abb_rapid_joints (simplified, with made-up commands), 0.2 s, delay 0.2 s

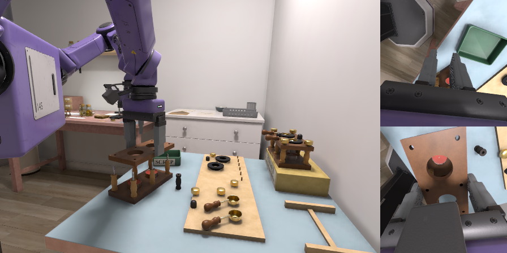R joints 139 29 50 129 -42 -69 50, 355 -92 104, 0 0 -100, 70 -71 0, 79. L joints 132 30 60 127 -42 -77 7, 344 63 117, 0 0 -100, 99 -12 0, 25. Torso joints 674. Base. Camera 299 -607 263, 32 93 -20, 95 -32 2
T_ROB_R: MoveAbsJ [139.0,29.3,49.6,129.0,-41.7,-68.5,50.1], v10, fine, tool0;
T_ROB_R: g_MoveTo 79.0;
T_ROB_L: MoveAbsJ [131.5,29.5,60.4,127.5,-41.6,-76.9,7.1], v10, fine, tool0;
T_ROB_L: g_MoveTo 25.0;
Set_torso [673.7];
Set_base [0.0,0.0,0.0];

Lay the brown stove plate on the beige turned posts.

T_ROB_R: MoveAbsJ [137.4,28.0,48.2,130.0,-45.5,-65.1,51.1], v40, fine, tool0;
T_ROB_R: g_MoveTo 68.0;
T_ROB_L: MoveAbsJ [131.6,29.6,60.4,127.6,-41.6,-76.8,7.2], v10, fine, tool0;
